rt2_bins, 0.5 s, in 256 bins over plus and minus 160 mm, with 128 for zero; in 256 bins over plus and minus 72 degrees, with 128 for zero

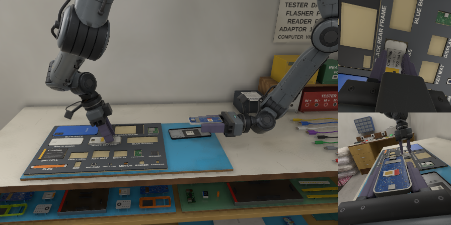R 166 -7 100, 37 93 1, 93 -37 0, 49. L 337 271 36, -13 -32 -94, -93 37 0, 33. Base. Camera -499 472 499, 81 -42 -40, -46 -89 1

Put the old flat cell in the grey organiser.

0 128 128 128 128 128 128 160 112 164 137 128 128 128 176 128 128 128
